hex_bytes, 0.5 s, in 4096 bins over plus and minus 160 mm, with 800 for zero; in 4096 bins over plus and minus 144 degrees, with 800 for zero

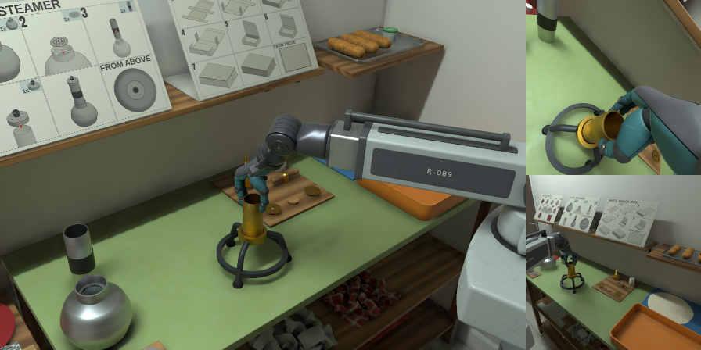R -4 725 1057, 12 99 -6, -70 13 70, 44, tips 15 17 122, 24 76 123, 6 75 123, -8 28 65, -17 31 56. Base. Camera 1709, 1 52 85, 100 -3 0

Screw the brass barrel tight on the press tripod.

7ED7F580E82F86AB66B07800800800800800800800800800800800800800800800800800800
